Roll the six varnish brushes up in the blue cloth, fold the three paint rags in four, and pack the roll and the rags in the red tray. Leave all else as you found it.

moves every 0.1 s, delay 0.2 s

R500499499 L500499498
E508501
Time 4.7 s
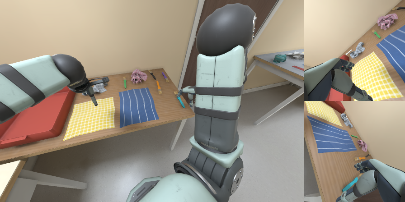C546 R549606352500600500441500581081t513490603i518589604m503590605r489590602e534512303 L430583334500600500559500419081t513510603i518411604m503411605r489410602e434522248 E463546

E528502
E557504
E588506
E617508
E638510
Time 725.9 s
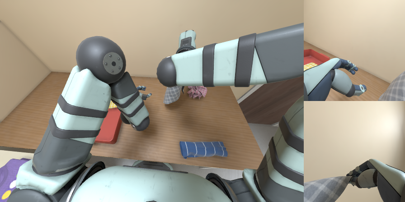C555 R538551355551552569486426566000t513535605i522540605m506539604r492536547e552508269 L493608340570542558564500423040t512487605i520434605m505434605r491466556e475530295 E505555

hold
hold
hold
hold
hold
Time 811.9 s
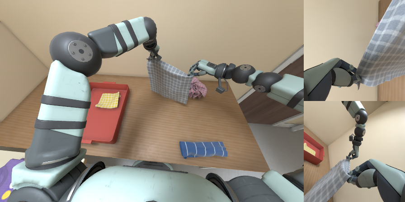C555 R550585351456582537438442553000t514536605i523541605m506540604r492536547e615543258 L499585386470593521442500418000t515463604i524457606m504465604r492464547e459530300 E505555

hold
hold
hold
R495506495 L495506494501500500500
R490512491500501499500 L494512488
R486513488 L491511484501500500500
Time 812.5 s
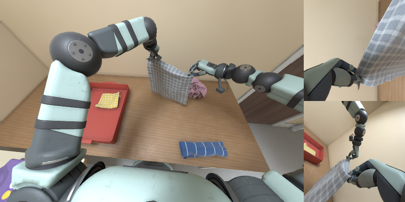C555 R550585351456582537438442553000t514536605i523541605m506540604r492536547e615543258 L499585386470593521442500418000t515463604i524457606m504465604r492464547e459530300 E505555

R485510484 L489509481
R485508479 L487508478
R484507476 L484508477
R483508475e505506495 L482508476
R483509475 L481509476e476497496
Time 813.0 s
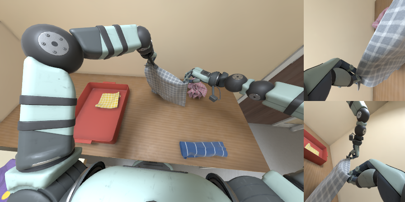C555 R543592344457582537438443553000t513536605i523541605m506540604r492536547e617544257 L495592378469593522442501418000t515463604i524457606m504465604r492464547e449526298 E505555

R483511475 L481511476e477499496
R482513475 L482513476e479499496
R482514476 L483514476
R484515477 L483516476
R484517477 L483518477
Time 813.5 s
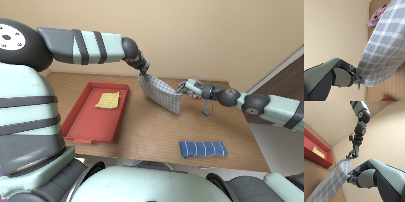C555 R534598330457582537437443553000t513536605i523541605m506540604r492536547e619548255 L485597365470593522442501418000t515463604i524457606m504465604r492464547e436523295 E505555

R485518478 L484518478
R485519480 L485519480
R486520481 L486520481
R488520482 L488521482
R489520484 L489520484
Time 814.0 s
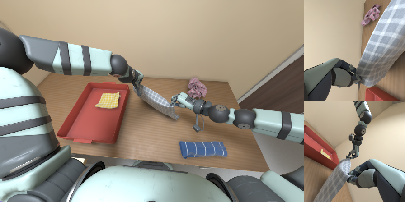C555 R526607319457582537437443553000t513536605i523541605m506540604r492536547e619552258 L477607354470593522442501418000t515463604i524457606m504465604r492464547e427524293 E505555

R490520486 L490520486
R491520487 L491520487e494511506
R492519488 L492519489e495512507
R493516490 L493517491e497510506
R496510494 L496510494e499506504
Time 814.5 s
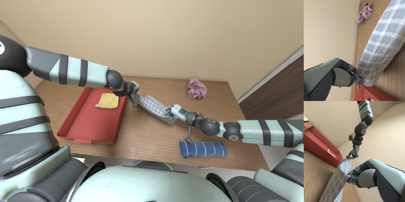C555 R520619311457582537437443553000t513536605i523541605m506540604r492536547e617561266 L471619345470593522442501418000t515463604i524457606m504465604r492464547e423528295 E505555

Le500503502
hold
hold
hold
hold
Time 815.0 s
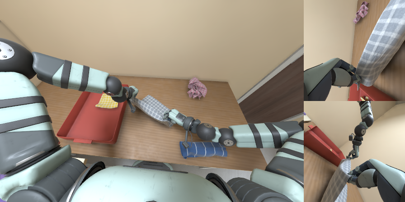C555 R519624308457582537437443553000t513536605i523541605m506540604r492536547e616566269 L469624343469593522442500418000t515463604i524457606m504465604r492464547e422531296 E505555

L501499500
R500500499
hold
hold
hold
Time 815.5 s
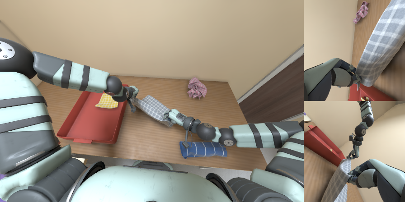C555 R519624308457582537437443553000t513536605i523541605m506540604r492536547e616566268 L470624343469593522442500418000t515463604i524457606m504465604r492464547e422531296 E505555

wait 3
R504502501500500501500 L505502504499501501500
R508504503499500501500 L511505508498503502500
R510506505498501501500 L514506510498504502500
R510507506499501502500 L515507511498504502500
R510508506498501502500 L515508513496503503500
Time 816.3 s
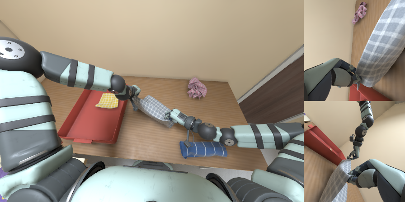C555 R521625309456582536438443554000t513536605i523541605m506540604r492536547e617566267 L473625346468592521440498420000t515463604i524457606m504465604r492464547e425531298 E505555

R511509507497501503500 L516509513494503504500
R511510508496501503500 L516510514494504505500
R512512509496501504500 L516512514493503506500
R512513510496501504500 L515514514493502506500
R512515511496501504500 L514515514493501506500
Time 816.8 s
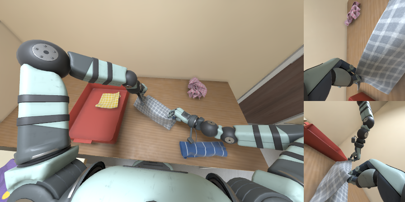C555 R527631314452582532442443558000t513536605i523541605m506540604r492536547e619567265 L482631353462591514435485425000t515463604i524457606m504465604r492464547e436535303 E505555

R511517512496500503500 L512516514493501506500
R511518513496500503500 L511518513494500506500
R509518512496500503500 L509519511495500505500
R508518510497500503500 L508519510495500504500
R507517508498500502500 L507518508496500503500
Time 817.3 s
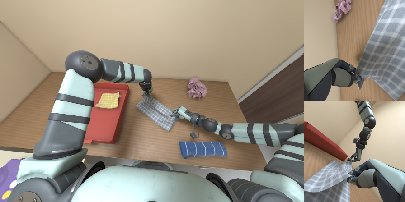C555 R534640320447580527447444563000t513536605i523541605m506540604r492536547e617570267 L489640361452588503437468429000t515463604i524457606m504464604r492464547e452544308 E505555

R506517507498500502500 L506517507497500503500
R505516506498500502500 L505516506497500503500
R504515504 L503514505498500502500
R502508502 L501508502499500501500
hold
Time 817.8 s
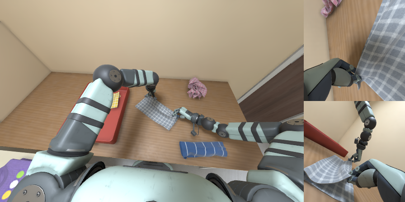C555 R537650325443579523449444565000t513536605i523541605m506540604r492536547e614576271 L493650365446584496439459432000t515463604i524457606m504464604r492464547e464556309 E505555

R499499499
hold
L499500499
R499499499499500500500
R499499499
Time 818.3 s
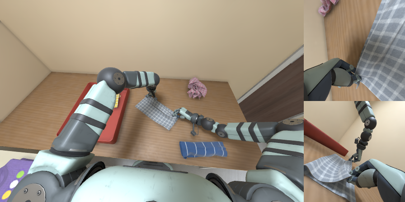C555 R538651325443579523449444565000t513536605i523541605m506540604r492536547e614578272 L493651366446584496440458432000t515463604i524457606m504464604r492464547e466558310 E505555

R499499499500500500500
hold
hold
hold
L498499499
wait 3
Rt501518492i495492496m498495496r500500501 Lt500484493i493510496m500504497r500500501
Rt500503498i498503500m499505500r500499504 Lt499498498i496500499m501492500r500501504
Rt499486500i498516501m500519501 Lt498515500i497487500m501482501
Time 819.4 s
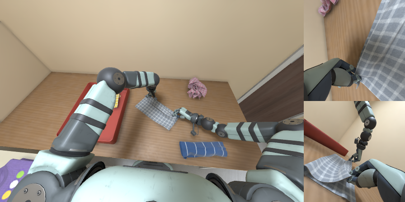C555 R538651325443579522449445566000t513536605i523541605m506540604r492536547e614578272 L493651366446584496440458432000t515463604i524457606m504464604r492464547e466558310 E505555

Rt499479500i498519500m500519501r500498506 Lt499522501i498483499m501479501r500502506
R500499499t499478500i498518499m500520500r500499506 Lt498524500i498483498m501477501r500501506
Rt500488500i499510499m500509500 Lt499513500i499491499m500487500
Rt500496500r500500502 Lt500504500m500495500r500500502
hold
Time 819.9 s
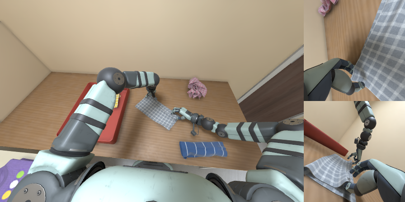C555 R538651325443579522449445566032t512517605i520561605m505562605r492534555e614577271 L493651366446584496440458432031t513483604i520438605m505439605r492466555e466558310 E505555

Rt500501500
Ri500499500 L499499499
R500499499
L499498500
R500498499
R500498499 L500499500
R502498499 L500499502
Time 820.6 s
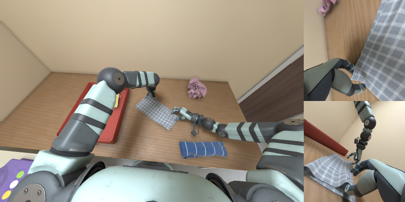C555 R538651325443579522449445566034t513516605i520562605m505563605r492534556e614577271 L493651366446584496440458432035t513484605i520437605m505437605r492466556e466558310 E505555

R505499500 L501498504
R509499501 L503497507
R512498503 L504498510
R514498504 L504498513
R515498504 L504497513
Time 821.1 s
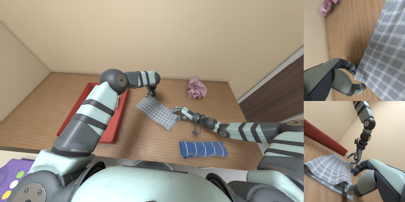C555 R541651326443579522449445566034t513516605i520562605m505563605r492534556e615577270 L494651368446584496440458432034t513484605i520437605m505437605r492466556e468560309 E505555

R514497504e504501493 L504496511500500500500
R512496503e504499494 L503495508
R509493502499499498500e503493496 L502491505501498499500
R505488502498498495500 L501486503502493497500
R502482502498497493500 L499481501503489496500
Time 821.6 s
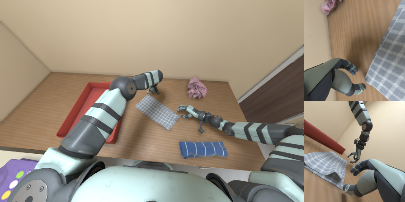C555 R549649328443579522449445566034t513516605i520562605m505563605r492534556e617575266 L497649375446584496440458432034t513484605i520437605m505437605r492466556e475567308 E505555

R501476501497496492500 L498475499504488496500
R500478500497497494500 L499478499503491497500
R500489499 L499489498502496498500
hold
hold
